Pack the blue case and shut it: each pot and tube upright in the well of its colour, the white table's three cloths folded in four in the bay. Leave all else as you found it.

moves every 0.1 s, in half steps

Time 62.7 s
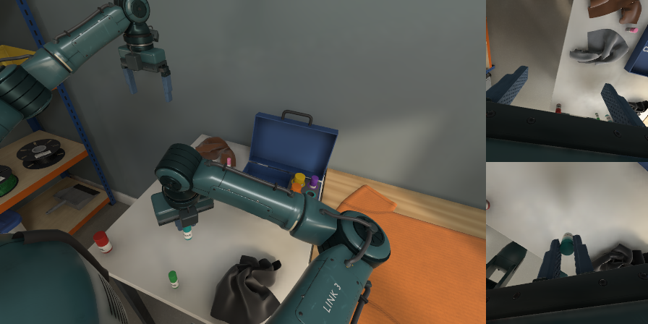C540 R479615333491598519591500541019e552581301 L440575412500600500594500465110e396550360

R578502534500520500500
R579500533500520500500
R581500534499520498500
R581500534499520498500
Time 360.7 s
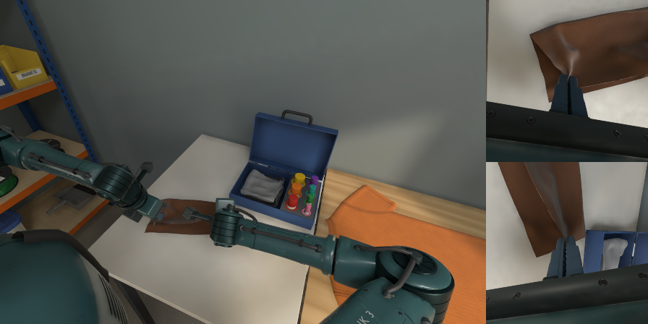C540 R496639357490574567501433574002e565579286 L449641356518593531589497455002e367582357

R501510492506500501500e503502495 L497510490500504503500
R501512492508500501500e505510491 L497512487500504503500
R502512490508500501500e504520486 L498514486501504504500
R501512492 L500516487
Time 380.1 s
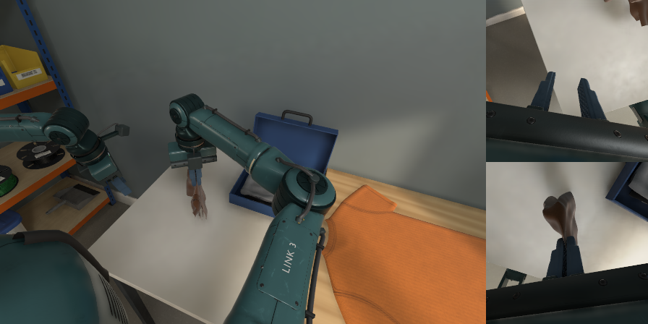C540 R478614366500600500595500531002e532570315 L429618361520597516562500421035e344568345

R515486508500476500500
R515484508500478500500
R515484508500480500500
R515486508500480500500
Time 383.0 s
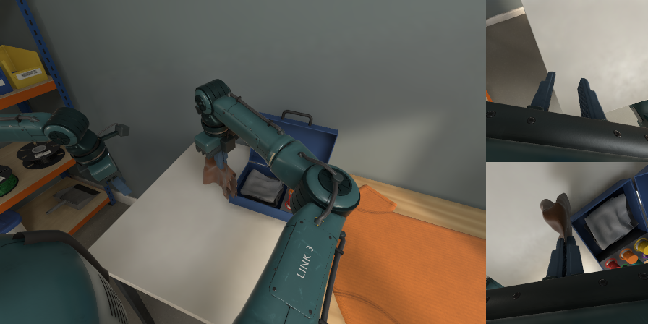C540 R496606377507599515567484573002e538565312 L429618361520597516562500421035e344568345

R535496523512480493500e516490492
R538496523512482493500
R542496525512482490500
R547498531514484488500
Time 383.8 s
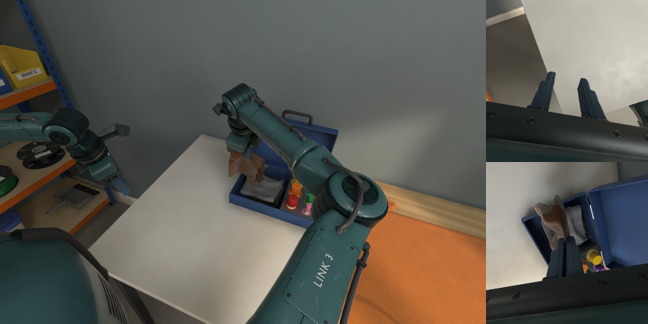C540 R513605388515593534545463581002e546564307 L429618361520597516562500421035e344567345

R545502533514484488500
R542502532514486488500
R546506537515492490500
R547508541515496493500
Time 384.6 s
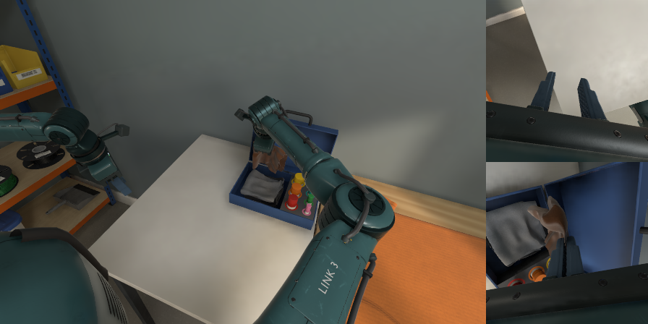C540 R532608403522582553530442576002e548568305 L429618361520597516562500421035e344567345

hold
hold
hold
R500500500
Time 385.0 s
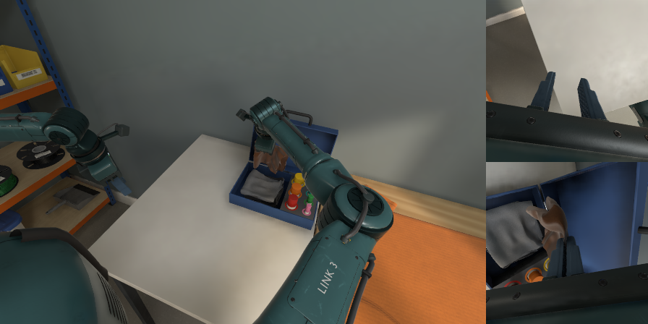C540 R533608404522581554530442576002e548568305 L429618361520597516562500421035e344567345

hold
hold
hold
hold
hold
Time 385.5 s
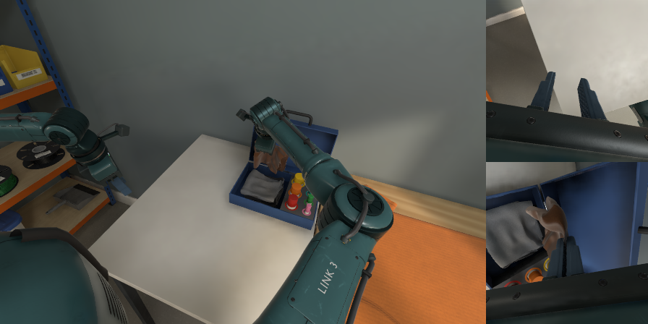C540 R533608404522581554530442576002e548568305 L429618361520597516562500421035e344567345

hold
hold
hold
R503502500503500500500e503494497 Le499500498
R506506501
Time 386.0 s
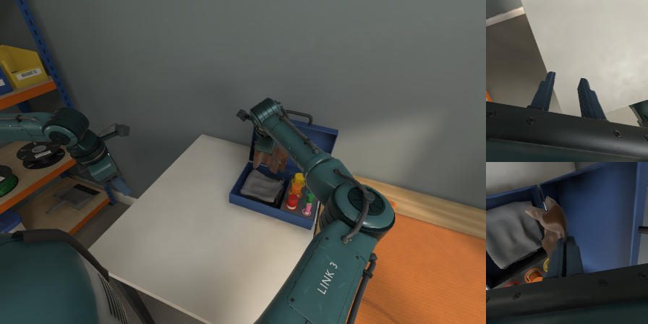C540 R533609404522581555530441575002e549568305 L429618361520597516562500421035e344567345

R509512498504500499500
R510518497504500499500
R508528491504500499500
R503532487
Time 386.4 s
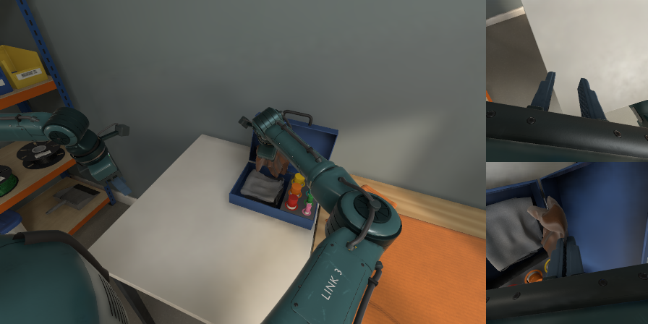C540 R535613403522579557529439573002e551570303 L429618361520597516562500421035e344567345

R497532487
R493530485
R490530482
R490528482
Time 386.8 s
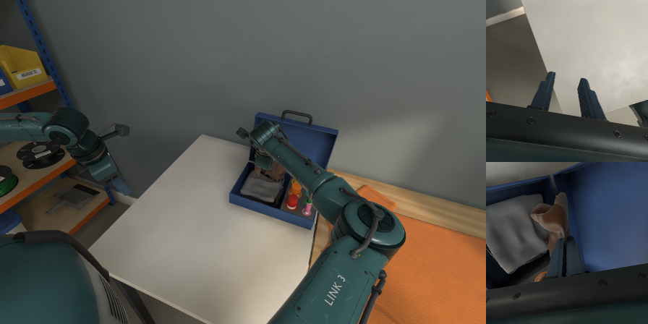C540 R533620399522579557529438573002e553573301 L429618361520597516562500421035e344567345

R489528481
R486526480498500501500
R486524480
R486526480497500500500
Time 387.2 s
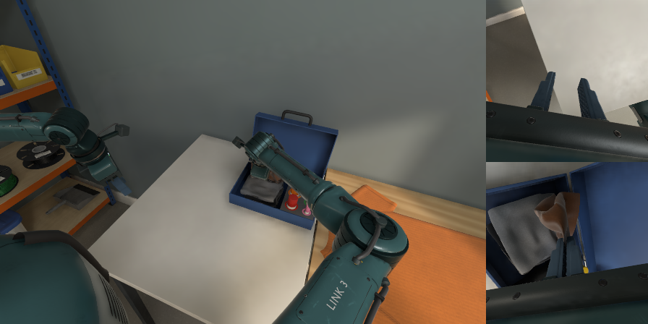C540 R531625395522579557530439574002e554576299 L429618361520597516562500421035e344567345

R486528477496500501500
R486526477494500502500
R486526477493500504500
R485526479491500505500
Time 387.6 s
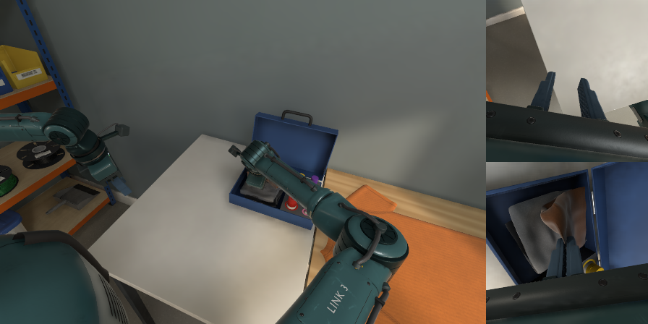C540 R528631390521582553531443576002e555578298 L429618361520597516562500421035e344567345

R485528479490500503500
R488528479490500503500
R489526483493498504500
R491524486494498502500e498500501
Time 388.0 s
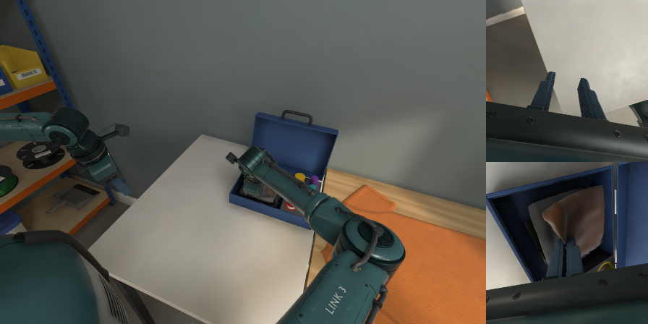C540 R525637386518586547532449580002e555580298 L429618361520597516562500421035e344567345

R495518491494500502500e498498501
R498510494
hold
hold
R500500500
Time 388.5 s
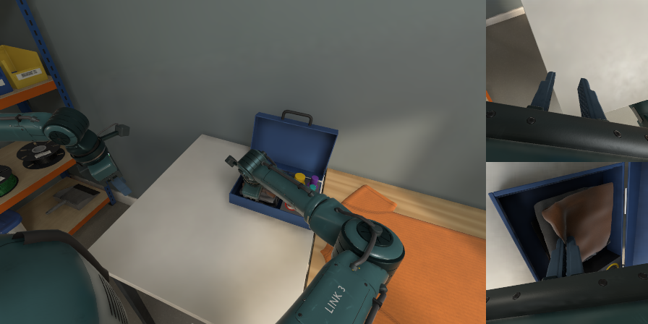C540 R525639385518587546533451581002e555580298 L429618361520597516562500421035e344567345

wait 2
R499502498
R499506498497500500500
R499508496
R498510494497500500500
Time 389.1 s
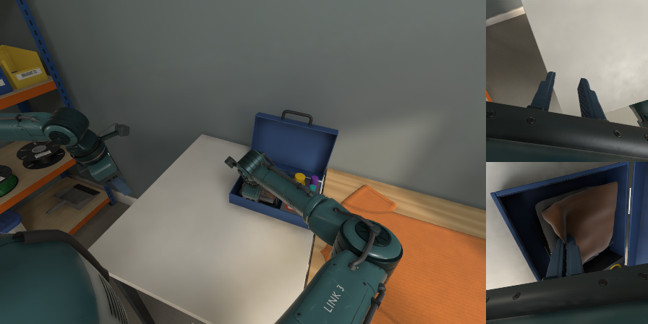C540 R524640385518588544533452582002e555581298 L429618361520597516562500421035e344567345

R499508493
R499506496
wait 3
R500500500500500500514
R500500500500500500513
hold
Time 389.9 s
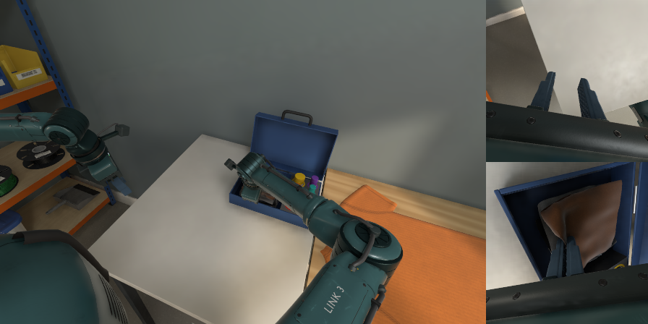C540 R524641384518588544533453582002e555581298 L429618361520597516562500421035e344567345

hold
hold
hold
hold
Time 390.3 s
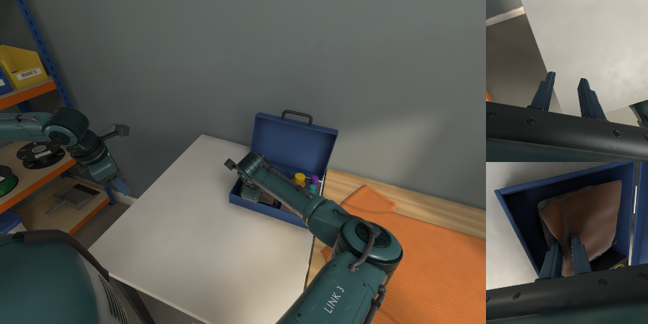C540 R524641384518588544533453582015e555581298 L429618361520597516562500421035e344567345

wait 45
R500500500496500501500
R499498498493500504500
R497496497487500506500
R498498494481500508500
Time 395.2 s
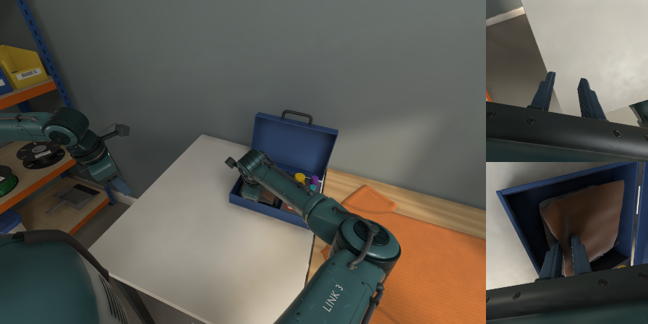C540 R524641383516591539534458584015e554581299 L429618361520597516562500421035e344567345

R499498493476500509500
R499496493474500509500
R498492491472500510500
R495492488471500512500
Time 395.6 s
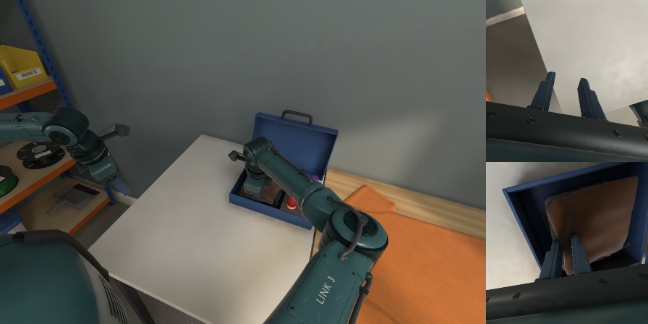C540 R524640382509597521536477590015e550579303 L429618361520597516562500421035e344567345

R494490487473500512500
R492486484476498509500
R492482481484500506500
R493482480491500502500
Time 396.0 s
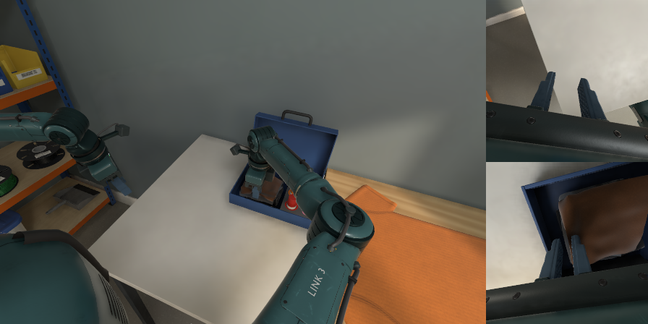C540 R522637378502600504537495593015e546578306 L429618361520597516562500421035e344567345

R494482477
R496482477500500500500
R500478482503500500500
R503476487504500499500e517482489
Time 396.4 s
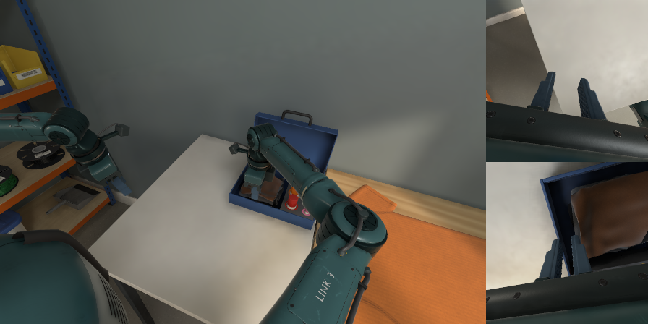C540 R521634374501600503536496593015e550577303 L429618361520597516562500421035e344567345

R505472491504500499500
R509472492503500497500
R511472494503500497500
R510472499506500498500
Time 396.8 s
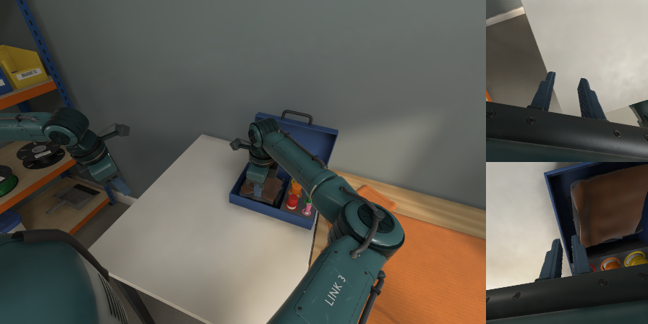C540 R523627372503600507536492593015e553573301 L429618361520597516562500421035e344567345

R511472501506500498500
R511472501504500499500
R511474501504500499500
R510478499504500499500
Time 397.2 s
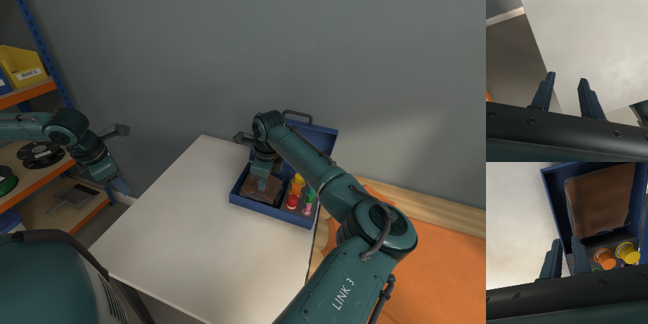C540 R525622372504599511536489593015e555571299 L429618361520597516562500421035e344567345

R507486499
R504492499502500499500
R503496500
hold
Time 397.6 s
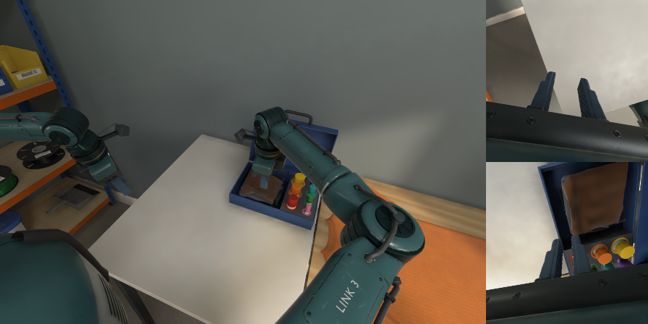C540 R526619372505599513536486592015e556570298 L429618361520597516562500421035e344567345

hold
hold
R501494504504500499511
R505484509507500496500
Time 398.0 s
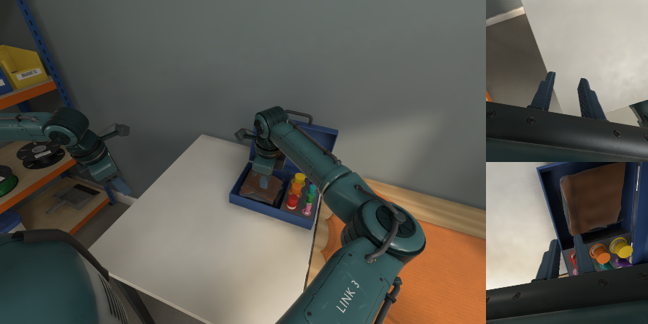C540 R526618373506599515536484592025e556569298 L429618361520597516562500421035e344567345

R513470515512500495500
R516458523518500493500
R521446529524502491500
R523438533528502490500
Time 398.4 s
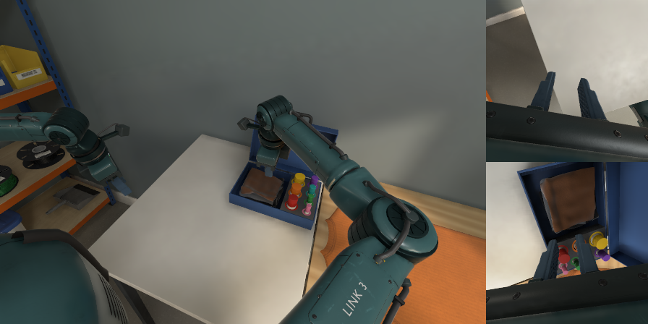C540 R530608378511595528535469588026e557566297 L429618361520597516562500421035e344567345

R524436535528500490500e508470488
R525438536528500490500
R526440541529500488500
R527446545529500488500
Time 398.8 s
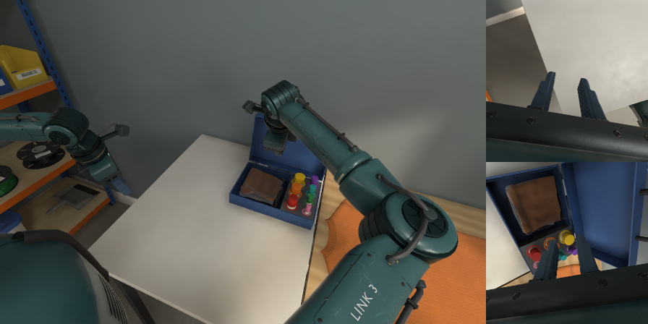C540 R536595386519586548532449580026e559561295 L429618361520597516562500421035e344567345

R530452555527500488500
R534456563527500488500
R536460569529500488500
R536462569529500488500
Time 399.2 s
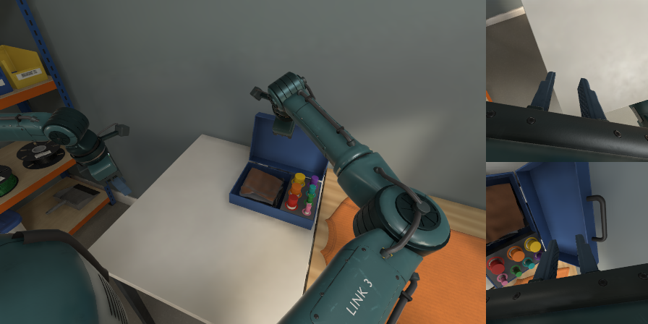C540 R543585400526572564527431567026e557560296 L429618361520597516562500421035e344567345

R532468564525500490500
R528472555522500492500
R519480539516500494500
R512488524510500497500
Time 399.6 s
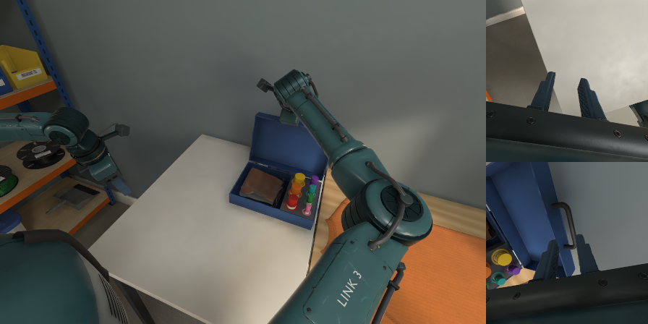C540 R549580410529562573523421557026e554560300 L429618361520597516562500421035e344567345

hold
R501500504502500499500
hold
hold
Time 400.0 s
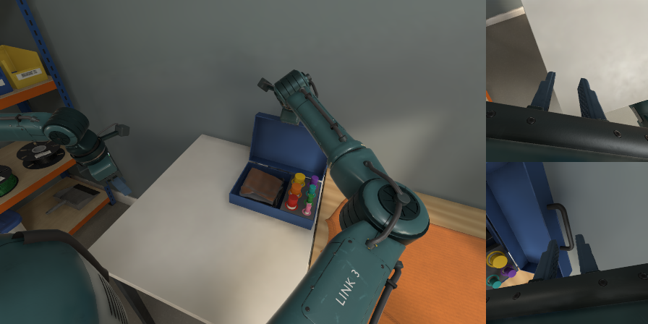C540 R549580411530560574522420556026e553561300 L429618361520597516562500421035e344567345

R501504502
R504506507
R504512515
R507518520
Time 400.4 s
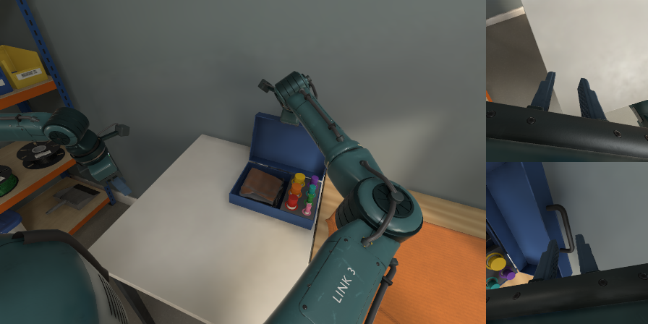C540 R550581413530560574522420556026e552561301 L429618361520597516562500421035e344567345

R509520524
R509518521
R507512515e491498508
R503508510
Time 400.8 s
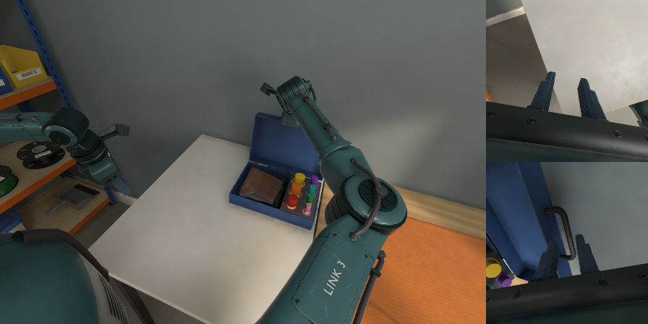C540 R552585417530560574522420556026e549563304 L429617361520597516562500421035e344567345

hold
R501502502
hold
hold
R501500502500500500489
